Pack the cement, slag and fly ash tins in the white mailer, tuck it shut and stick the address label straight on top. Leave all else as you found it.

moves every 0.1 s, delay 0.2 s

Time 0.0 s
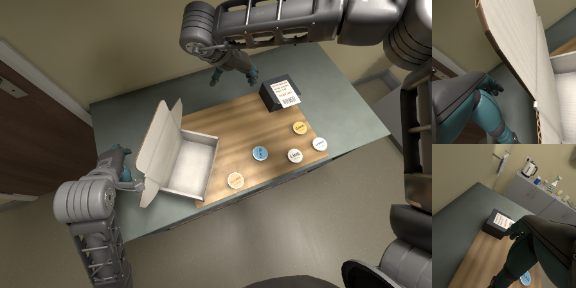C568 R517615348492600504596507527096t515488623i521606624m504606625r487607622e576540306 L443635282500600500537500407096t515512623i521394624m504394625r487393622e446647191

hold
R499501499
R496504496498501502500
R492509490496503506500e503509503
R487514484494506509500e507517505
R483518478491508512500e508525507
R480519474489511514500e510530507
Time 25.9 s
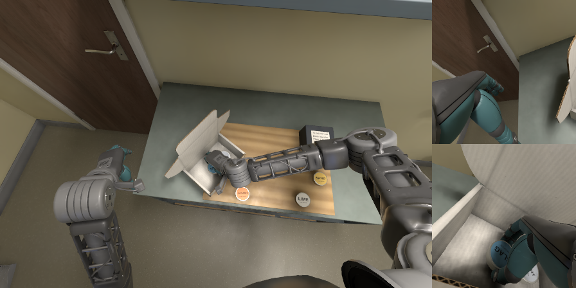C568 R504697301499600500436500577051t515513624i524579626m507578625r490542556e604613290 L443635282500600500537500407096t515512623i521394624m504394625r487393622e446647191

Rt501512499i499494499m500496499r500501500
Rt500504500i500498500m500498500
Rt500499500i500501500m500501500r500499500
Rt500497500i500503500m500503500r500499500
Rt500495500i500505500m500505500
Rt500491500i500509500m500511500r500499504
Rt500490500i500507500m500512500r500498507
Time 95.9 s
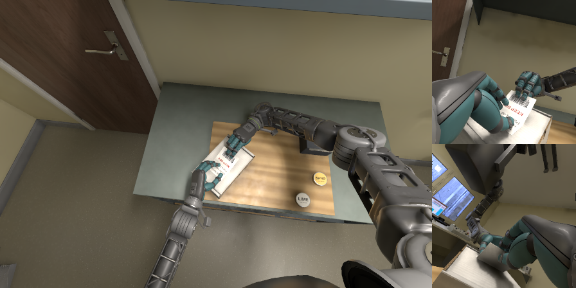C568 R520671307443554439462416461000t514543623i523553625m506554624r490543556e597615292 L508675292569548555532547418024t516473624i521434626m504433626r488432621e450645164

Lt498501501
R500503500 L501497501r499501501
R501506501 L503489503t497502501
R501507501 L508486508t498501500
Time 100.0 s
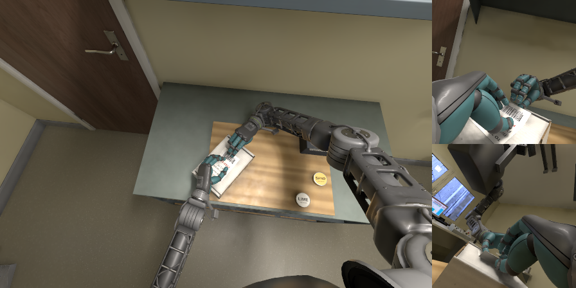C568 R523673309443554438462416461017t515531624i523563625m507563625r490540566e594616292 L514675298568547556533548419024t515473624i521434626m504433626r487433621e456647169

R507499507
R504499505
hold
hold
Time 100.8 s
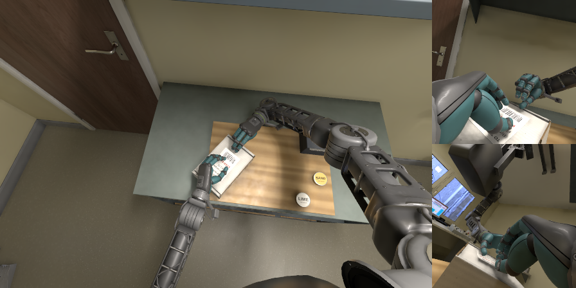C568 R527672315443554439462416461020t515529624i523564626m507564625r490540566e592615293 L514674298568548556533548419025t513474624i521434626m504433626r487433621e457647170

R517484516502503499500 L514494515t503498501
R517483515503503500500 L513499514t505496501
R518483510504504502500 L510506509499500500500t505496500
R519483504506506503500 L504511504499500501500
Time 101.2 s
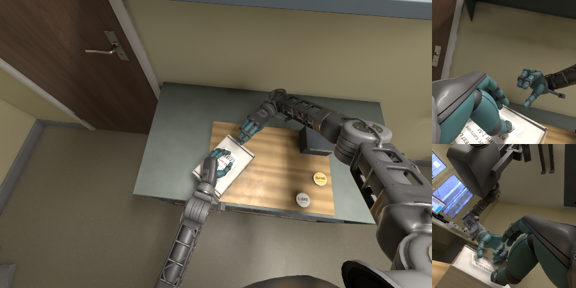C568 R533666320441556442460417460058t515510624i523583626m507584625r490540566e598611294 L518671303568550555533546418029t510477624i521434626m504433626r487433621e461648173

R517485496507507504500 L502511501499500501500
R514487491507506504500 L502509500
R511490485506506504500
R510491481506505504500 L500505499
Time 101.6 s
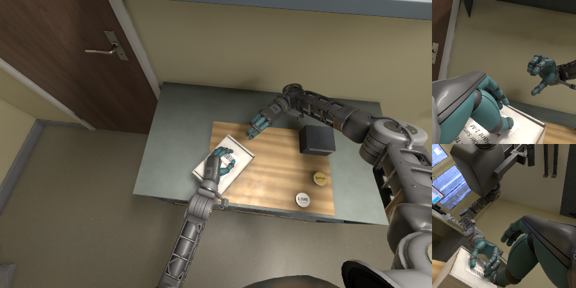C568 R541658322434558453460420456060t515509624i523584626m507584625r490540566e611606292 L521675305567550554532546417024t515473624i521434626m504433626r487432621e463648177

R509493477506504504500
R506494475505504504500
R504495474504503504500
R503496473503501503500 L500504499498500500500t498502501r499501501
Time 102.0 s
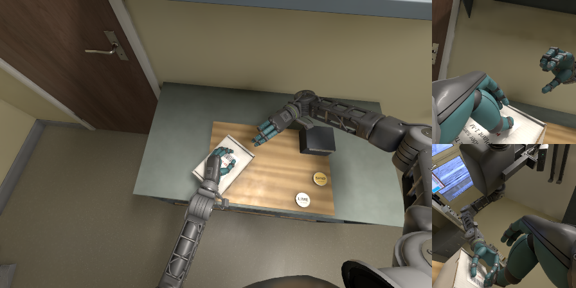C568 R544655314427558464461422451060t515509624i523584626m507584625r490540566e625600284 L521675305567550554532546417024t516472624i521434626m504433626r488432621e464648177

R502497473503501503500e516487489 L500502500
R502498473503501503500e514487490 L500499500
R502498474502500502500 L500489499t498502500
R501498473502499502500 L499477497
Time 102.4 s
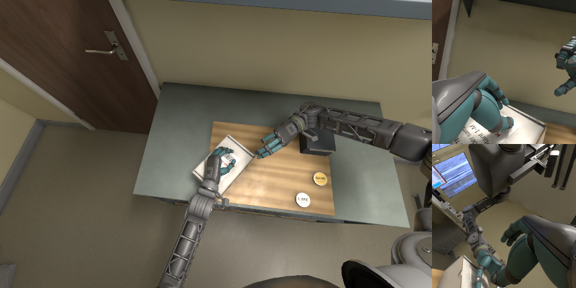C568 R545653302424557469463423448060t515509624i523584626m507584625r490540566e634595278 L521675306567551554532545417024t515473625i521434626m504433626r488433622e464648177

R501498473 L492467485500499501500t500500499
R500499474501499501500 L483464471501498501500t501499500e488495465
R500499473501499501500 L476469458501498501500t501499500e483491454
R499499473501499502500 L472477452500498501500e483485448
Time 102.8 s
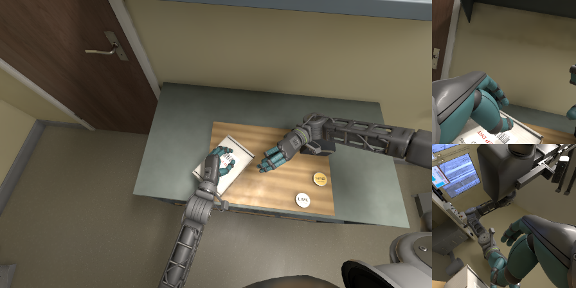C568 R546652291423556470465423446060t515509624i523584626m507584625r490540566e639590274 L519664301566552554533545417026t514474624i521434626m504433626r487433622e463648172

R500499473501499502500 L472483449500498500500e483479445
R500499474501499501500 L472486448500497500500e482473445
R500499474501498501500 L472488449e481468447
R499499476 L473489452500498500500e482464451
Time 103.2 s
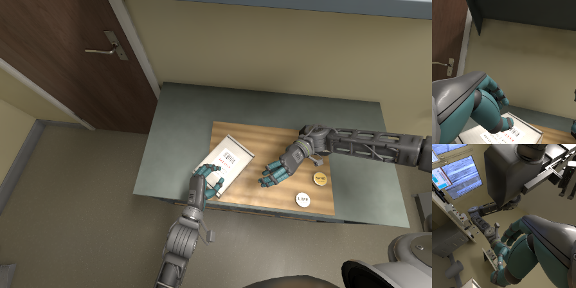C568 R546652279422555470468424444060t515509624i523584626m507584625r490540566e642587271 L507654280563552557535546418025t515473625i521434626m504433626r487433622e456641151

R499499480500499501500 L476491459e484465460
R500499484500499501500 L482494468499499500500
R500500491 L490497483
hold
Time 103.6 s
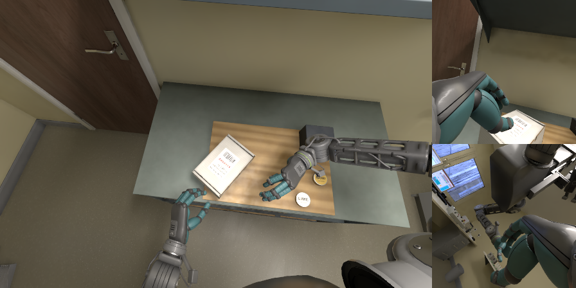C568 R546651271422554469469424443060t515509624i523584626m507584625r490540566e644584269 L497650263562553558537545419025t515473625i521434626m504433626r487433622e449626130

R501500501
hold
R500500500
hold
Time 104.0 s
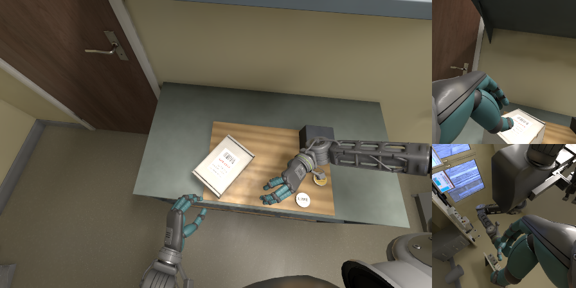C568 R546651268422554469470424443060t515509624i523584626m507584625r490540566e645584268 L494650258561553558538545419025t515473625i521434626m504433626r487433622e447622125

hold
hold
hold
hold
